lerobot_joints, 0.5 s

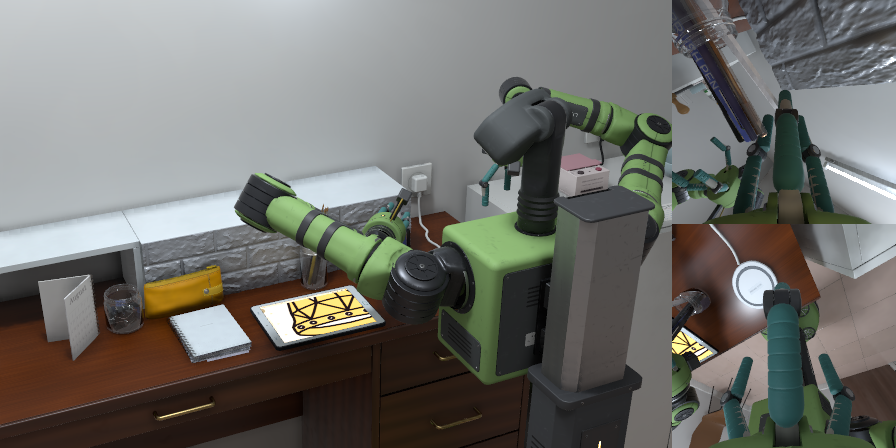R joints 112 50 -83 112 -67 106 -113, 400 -192 196, 0 0 -100, 0 -100 0, 102. L joints -66 143 44 131 -29 -54 -44, 522 10 149, 77 -64 -8, 63 77 -7, 32. Torso joints 535. Camera -1083 867 993, 82 -37 -43, -41 -91 -1
{"right_j1.pos": 112.1, "right_j2.pos": 49.5, "right_j3.pos": -83.3, "right_j4.pos": 111.9, "right_j5.pos": -67.1, "right_j6.pos": 105.9, "right_j7.pos": -113.5, "right_grip.pos": 100, "left_j1.pos": -66.4, "left_j2.pos": 143.3, "left_j3.pos": 43.6, "left_j4.pos": 130.6, "left_j5.pos": -29.2, "left_j6.pos": -54.1, "left_j7.pos": -44.4, "left_grip.pos": 31, "t1.pos": 534.9}

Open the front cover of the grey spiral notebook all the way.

{"right_j1.pos": 112.1, "right_j2.pos": 49.5, "right_j3.pos": -83.3, "right_j4.pos": 112.0, "right_j5.pos": -67.1, "right_j6.pos": 105.9, "right_j7.pos": -113.4, "right_grip.pos": 100, "left_j1.pos": -58.9, "left_j2.pos": 136.6, "left_j3.pos": 40.3, "left_j4.pos": 137.2, "left_j5.pos": -27.9, "left_j6.pos": -49.8, "left_j7.pos": -46.3, "left_grip.pos": 31, "t1.pos": 535.0}
